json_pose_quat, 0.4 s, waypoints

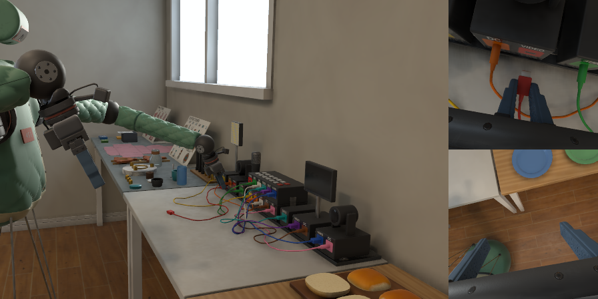R 394 -524 352, 41 8 -91, 20 -98 0, 110. L 827 512 52, 41 8 -91, 19 -98 0, 19. Base. Camera 498 -1392 549, 17 97 -17, 99 -17 2
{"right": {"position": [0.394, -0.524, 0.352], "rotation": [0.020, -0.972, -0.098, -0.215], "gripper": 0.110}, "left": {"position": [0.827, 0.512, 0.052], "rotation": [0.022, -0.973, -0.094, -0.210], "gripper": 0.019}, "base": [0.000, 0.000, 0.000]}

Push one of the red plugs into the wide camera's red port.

{"left": {"position": [0.844, 0.515, 0.054], "gripper": 0.000}}
